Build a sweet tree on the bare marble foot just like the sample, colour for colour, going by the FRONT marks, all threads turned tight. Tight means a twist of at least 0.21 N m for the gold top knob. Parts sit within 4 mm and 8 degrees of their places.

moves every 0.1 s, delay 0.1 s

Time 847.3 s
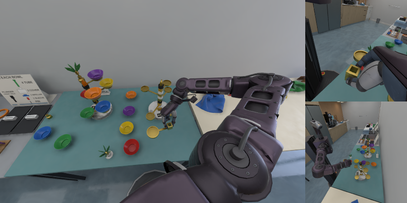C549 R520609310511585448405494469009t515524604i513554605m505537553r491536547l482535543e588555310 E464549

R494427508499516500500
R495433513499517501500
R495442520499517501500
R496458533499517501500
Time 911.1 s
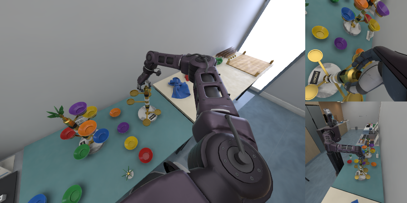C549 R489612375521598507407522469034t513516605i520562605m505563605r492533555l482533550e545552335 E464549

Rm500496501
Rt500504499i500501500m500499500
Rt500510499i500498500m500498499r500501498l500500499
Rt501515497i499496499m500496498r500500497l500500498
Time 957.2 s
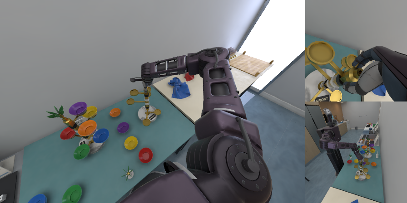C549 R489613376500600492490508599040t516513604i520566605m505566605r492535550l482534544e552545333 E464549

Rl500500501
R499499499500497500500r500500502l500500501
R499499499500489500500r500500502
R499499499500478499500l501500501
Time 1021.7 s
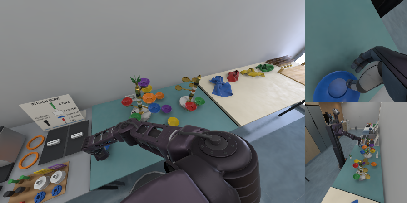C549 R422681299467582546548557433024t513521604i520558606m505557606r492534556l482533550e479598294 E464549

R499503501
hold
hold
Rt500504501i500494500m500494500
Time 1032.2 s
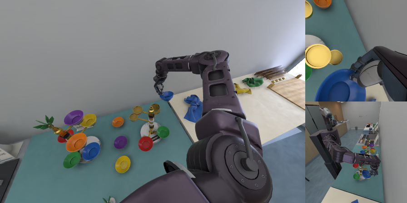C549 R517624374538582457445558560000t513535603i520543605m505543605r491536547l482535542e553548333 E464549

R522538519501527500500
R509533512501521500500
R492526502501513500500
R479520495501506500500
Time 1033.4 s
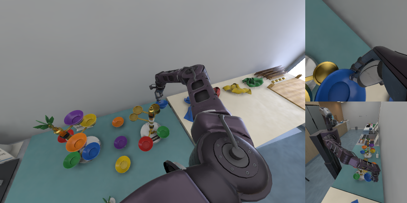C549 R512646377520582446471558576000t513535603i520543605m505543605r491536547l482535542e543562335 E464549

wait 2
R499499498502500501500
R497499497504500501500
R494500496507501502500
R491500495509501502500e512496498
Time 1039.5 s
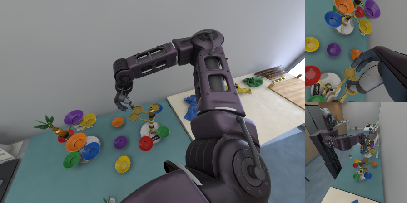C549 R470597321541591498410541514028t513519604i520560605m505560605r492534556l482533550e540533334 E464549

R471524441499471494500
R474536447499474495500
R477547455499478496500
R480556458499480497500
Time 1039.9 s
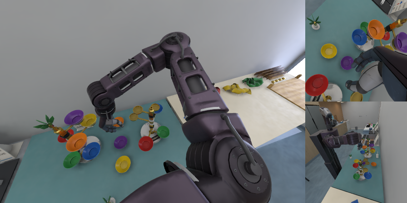C549 R461607301546588513414548481028t513519604i520560605m505560605r492534556l482533550e517535334 E464549

R482560461500481497500
R482562461501481497500
R482562462501481497500
R482562462501482498500e458551473
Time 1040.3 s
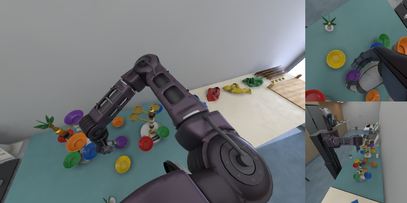C549 R454629287546585525424552460028t513519604i520560605m505560605r492534556l482533550e497550329 E464549

R482563462501482498500e465558469
R482563463502482498500e472562465
R483559465502482498500e481565462
R485553468502484499500e492564462
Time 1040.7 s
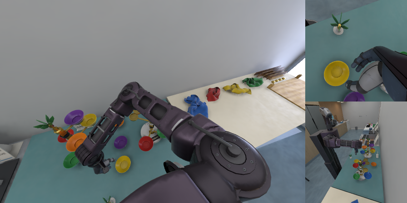C549 R446654272541583538439556443028t513519604i520560605m505560605r492534556l482533550e482576314 E464549

R489543474502487499500e499556466
R493531482502491500500e503541473
R496519490501494500500e503525483
R498509496
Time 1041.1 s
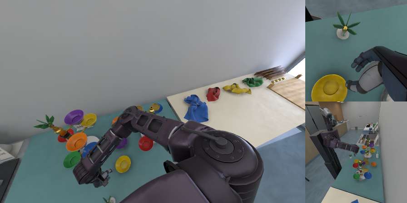C549 R443667265537582544448558437028t513519604i520560605m505560605r492534556l482533550e482592304 E464549

hold
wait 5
R500500500
hold
hold
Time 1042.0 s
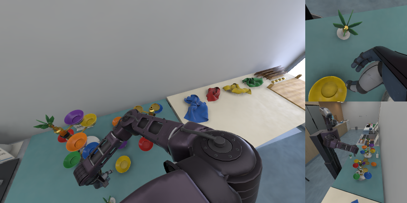C549 R443668265536582545449557436028t513519604i520560605m505560605r492534556l482533550e482593303 E464549

R502504502t500502500i499498500m500498500
R504509504t501510498i499495499m500495498r500500498l500500499e509510500
R508517508500501500500t500504500i500498500m500498500r500500499l500499500e516518499
R510523510t500510498i500495499m500495499r500500498l500500499e520522498
R511525512t499496501i500501500m500501501r500500501l500500501
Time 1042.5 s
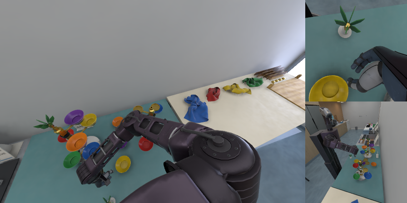C549 R444671266536582544449557436019t513525603i520557605m505556604r492534554l482533549e485596303 E464549

R510524510
R507519509
R506515506e510510498
R504511505m500501500
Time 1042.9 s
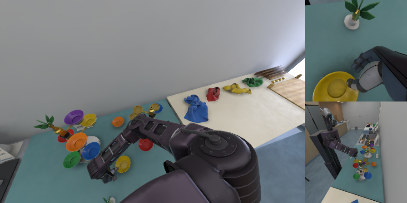C549 R448680271537582544448557437023t512522604i520557605m505557605r492534555l482533550e490602302 E464549

R503507503
R501503501
hold
hold
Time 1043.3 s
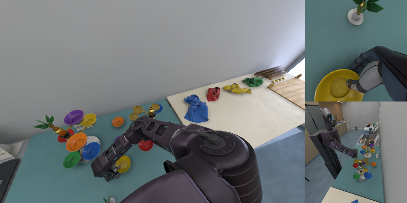C549 R449682272537582544448557437024t512521604i520557605m505558605r492534555l482533550e492604302 E464549

Rt500505500i500497500m500495500
hold
Ri500497500m500495500
Rt500504500i500497500m500495500
Ri500497500m500495500
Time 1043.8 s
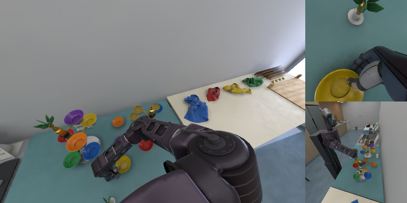C549 R449682272537582544448557437015t512526604i520555605m505553605r492534555l482533550e492604302 E464549

Rt500504500i500497500m500495500
Rt500504500i500496500m500495500
Rt500504500m500495500
Rt500504500i500496500m500495499
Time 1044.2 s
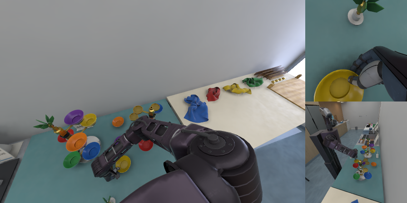C549 R449682272537582544448557437006t513530604i520551605m505547606r492534555l482533550e492604302 E464549

Rt500499500i500496500m500499499
Rt500499500i500496501
Rt500502499i500501500m500499499
Rt502517494i499495497m499493497r500500499l501500499
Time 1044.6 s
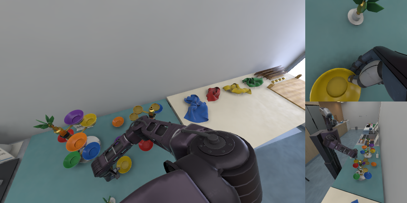C549 R449682272537582544448557437003t513530605i520546606m505545605r492534555l482533550e492604302 E464549

Rt503529487i498489494m499487493r500500497l501500498
Rt505534481i497484492m498483490
Rt504531481m499483489l500500498
Rt504530482i497484492r500500498l500500498
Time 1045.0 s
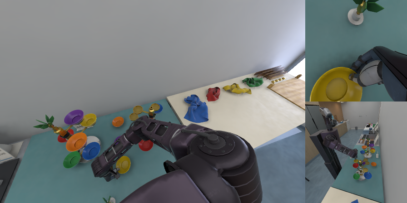C549 R449682272537582544448557437000t513535604i519546605m504543605r492534553l482533548e492604302 E464549

Ri499482491r500500498
Rt502529483r500500498l501500498
Ri496484491r500500498
R500498499
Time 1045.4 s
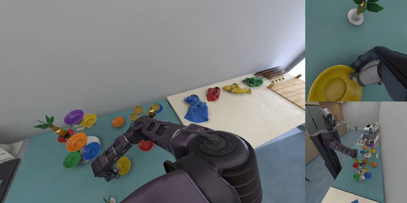C549 R449682272537582544448557437000t515535604i521546605m505543605r492534551l482533546e492604302 E464549

R500494499t501530482i497484492r500500498l500500498
R500486500
R500477501i500482492r500501498l500501499
R500467505500501500500
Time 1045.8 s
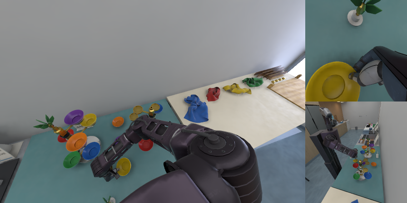C549 R449680272536582544448557437000t514536603i515547605m505542604r492534549l482533544e492603303 E464549

R499459510t500528483i500481491l500501499e498474523
R499451518500502500500e493458530
R498447525500502500500i498482491r499501499l500501499e493449533
R498443532500503499500t500530482i496485492e497443533
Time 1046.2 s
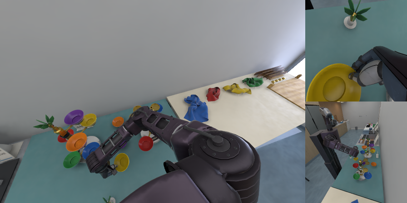C549 R448666275536582544447557437000t514535604i520546605m505542604r492535548l482534543e491594311 E464549

R498442535500503499500e503444530
R498440537500504499500i495488494m498483489r500501500e506440527
R498440537500504499500i494490495m498482488e508443522
R498443539500504499500e511445518
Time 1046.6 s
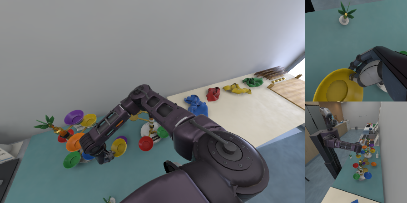C549 R448645288538582542445557439000t512535604i522544604m505544605r491535547l482535543e492573323 E464549

R498450542500504499500i496487494e513448514
R497461547500504500500e514455511
R496472554500505500500
R496485560501505500500i498485493
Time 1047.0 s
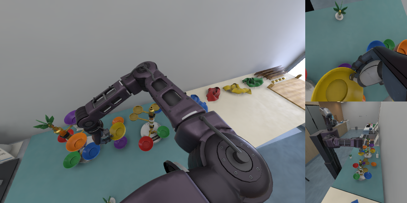C549 R447626304540582540442557442000t512535603i518546605m505543605r492536547l482535543e497553329 E464549

R497495565501506499500
R497502568501506500500e506504503
R496505569500506500500
R497507566501505500500
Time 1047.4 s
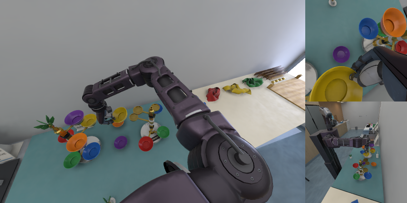C549 R446624330544582537437557447000t513535604i519546605m505543605r492536547l482535543e501553331 E464549

R498509561501505500500
R502511547501504500500
R505512529501504500500
R510513509
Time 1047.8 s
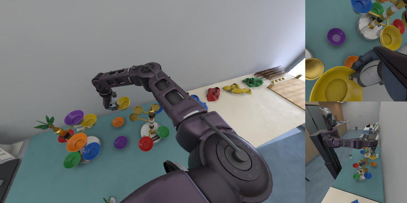C549 R446627352546582533434557450000t513535604i519546605m505543605r492536547l482535543e499559329 E464549

R514514490
R517513479
R517512476e520497508
R514509479
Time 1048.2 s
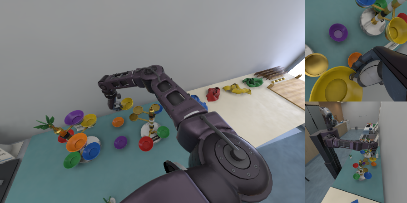C549 R450632350546582533433557452000t513535604i519546605m505543605r492536547l482535543e503560331 E464549

R509506484
R505503490t502529483m498482487
hold
hold
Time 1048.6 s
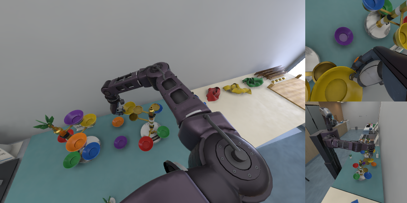C549 R454634344546582534433557452000t513535604i519546605m505543605r492536547l482535543e508558333 E464549

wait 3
R500499498
hold
R499499498
hold
hold
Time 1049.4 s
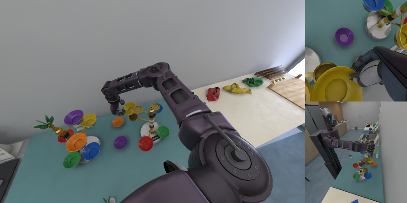C549 R454634344546582533433557452000t513535604i519546605m505543604r492536547l482535543e508559333 E464549

hold
R501499498500501501500
R502499498499503503500
R503499497497506505500
R504500497496508507500t500529483i498486493
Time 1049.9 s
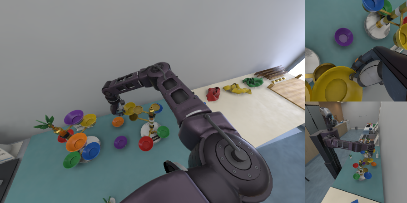C549 R454634344546583532432556453000t513535604i519546605m505543604r492536547l482535543e509558333 E464549

R505501496495510509500
R505501496495511510500
R506501495496511510500t501530483i494492496m498481487
R505500495496510510500
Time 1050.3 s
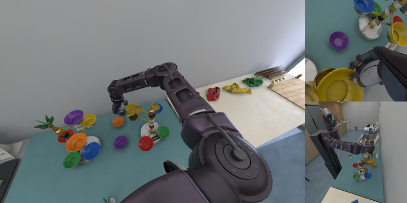C549 R456635342539590521420544459000t512534604i524543604m505543604r492536547l482535543e518560335 E464549

R505500495496510510500i494491496
R505501496497509510500i496487494
R504501497498508508500
R503500497499506505500
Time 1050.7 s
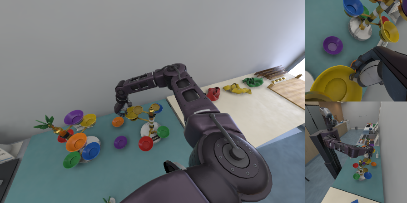C549 R458635341530594513412533467000t512535604i521546605m505542604r492536547l482535543e524561336 E464549

R501500498499503502500t502530483i493490495
R500500498
Ri494489494
Ri497485493
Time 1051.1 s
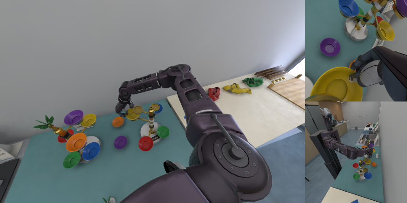C549 R458635340527596510409529472000t512535604i519546605m505542604r492536547l482535543e527562336 E464549

hold
R500500499499500500500i500484492
R500500501496500500500
R500502502495500500500t499529483
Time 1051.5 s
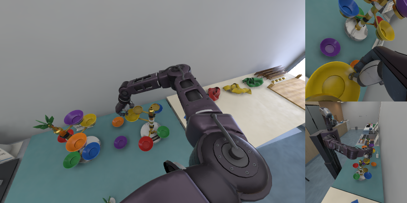C549 R458636340527596510409528471000t514535604i517546605m505541604r492536547l482535543e527562336 E464549

R500503502496500499500t499531482i495488495m498483487e495501500
R499505500i494491496
R499506499i495489495
R500506498i498486493
